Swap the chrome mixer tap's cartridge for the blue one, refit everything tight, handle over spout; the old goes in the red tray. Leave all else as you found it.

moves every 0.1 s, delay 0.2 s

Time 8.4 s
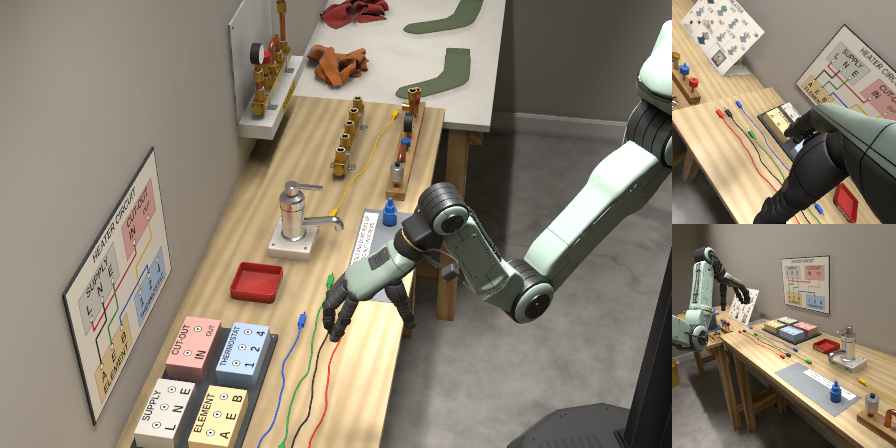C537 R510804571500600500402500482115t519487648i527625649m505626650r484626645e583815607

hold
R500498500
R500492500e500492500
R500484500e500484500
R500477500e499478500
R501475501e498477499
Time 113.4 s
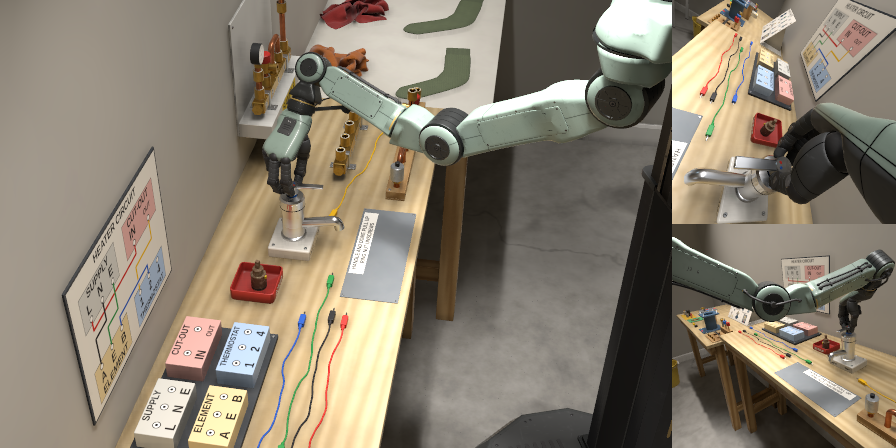C537 R469822706500600500443500418019t520536648i530574650m508575649r487552567e553780689

Rt501521493i499490497m500491496
R499499500500501500500t501500500i500499500m500499500
Rt500499500i500501500m500501500
R500499500500501500500
R500499500500502500500t500501500i499501500m500501500
Rt500500499i499501500m500501500
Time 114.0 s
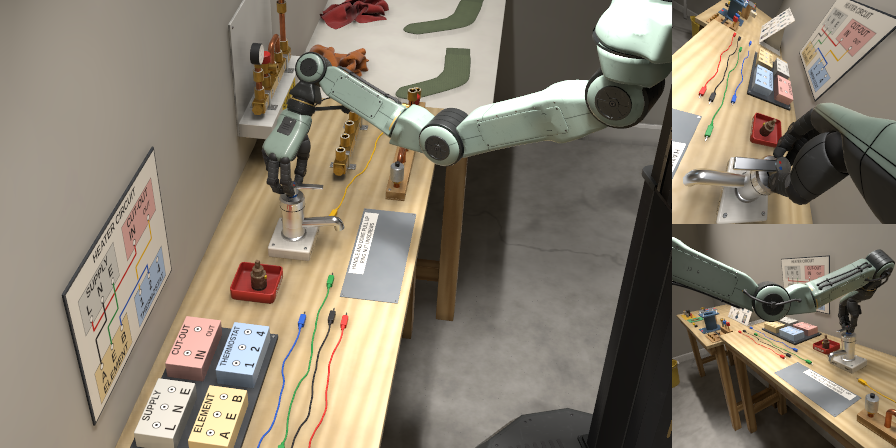C537 R469822706500600500442500418024t521533649i531575650m508576650r487552567e553780689

Rt500496500i500505500m500505500r500500501
R500499500500501500500t499493500i500510500m500509500r500498505
R500493500500502500500t499491500i500512500m500511500r500497508
R501485499500503500500t499491500i500511500m500511500r500497508
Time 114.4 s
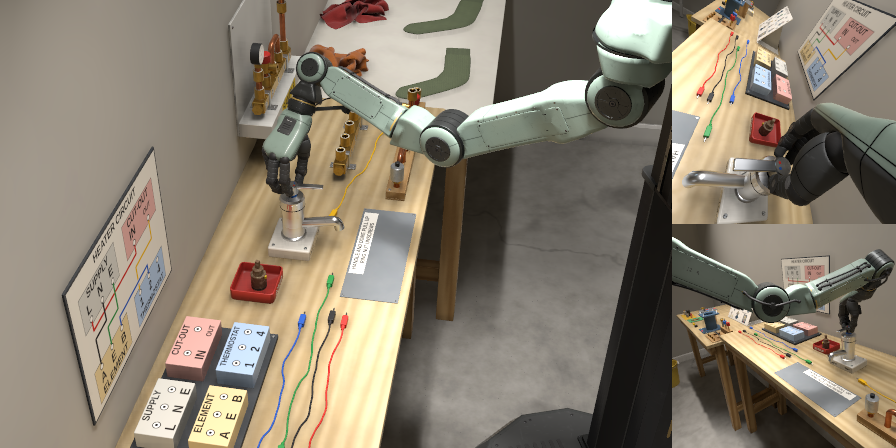C537 R469822706500600500441500419029t520531649i530579650m508579650r487552568e554781688

R505474498501504500500t500490500i500510500m500511500r500499506
R510466498501507500500t500490500i500510500m500511500r500500504
R516469497500511500500t500491500i500509500m500509500r500500503
R521478495499514500500m500505500
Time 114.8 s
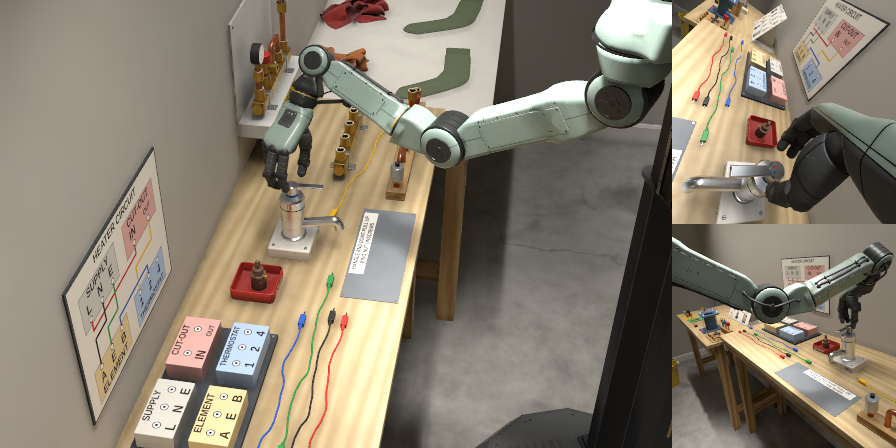C537 R470813706500600501436500423055t519519649i530593650m508594650r487548577e555783688

R522486495499513500500
R519491496500510500500
R511496498500506499500
R504499499
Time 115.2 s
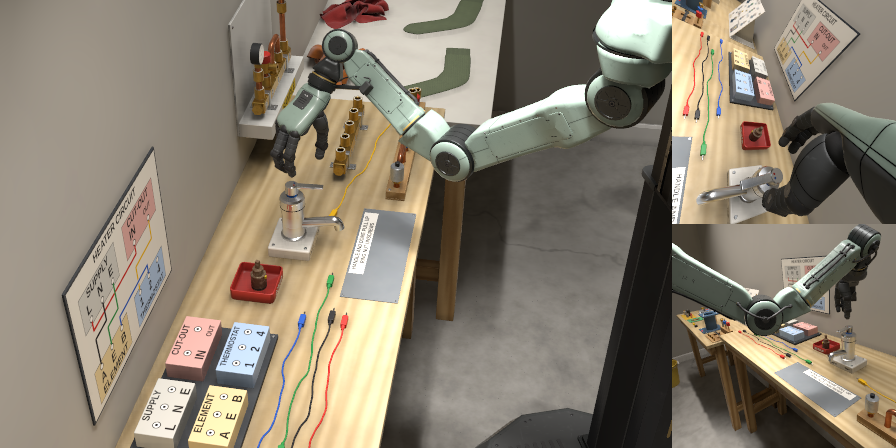C537 R479803704499600501423499437069t519512649i530601650m508600650r487548579e562792686

hold
hold
hold
hold
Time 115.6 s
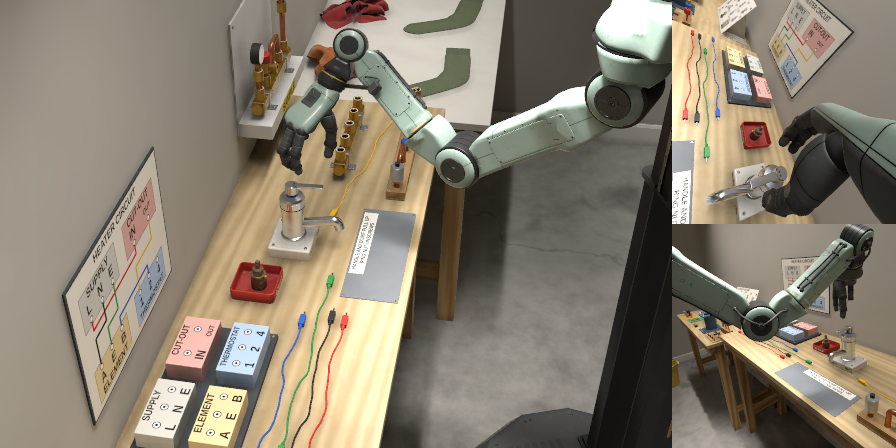C537 R481803704500600501420500440069t519512649i530601650m508600650r487548579e562792685

hold
hold
hold
hold
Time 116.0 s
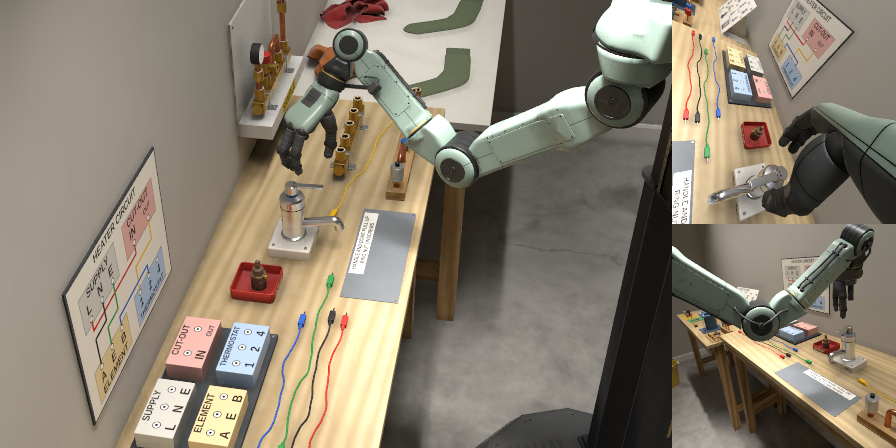C537 R481803703500600500420500439069t519512649i530601650m508600650r487548579e562792685

hold
hold
hold
hold
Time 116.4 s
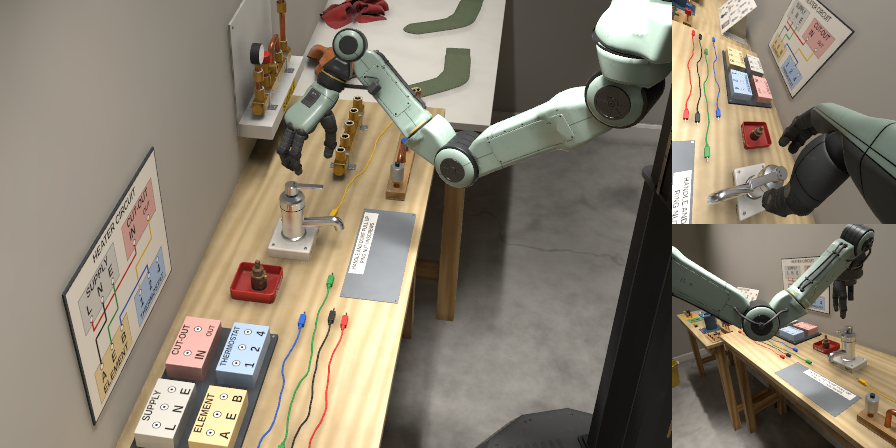C537 R481803704500600500420500439069t519512649i530601650m508600650r487548579e562792685

done
